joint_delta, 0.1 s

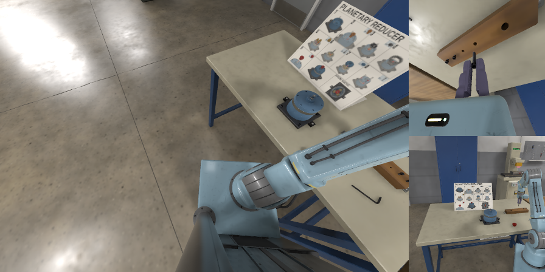R joints 64 31 -16 91 -9 69 -25, 204 -517 976, 1 -1 -100, 97 22 1, 9. Torso joints 463. Camera 1 188 1428, 43 3 -90, 6 -100 0

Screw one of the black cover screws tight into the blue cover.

R495473558528466490350491
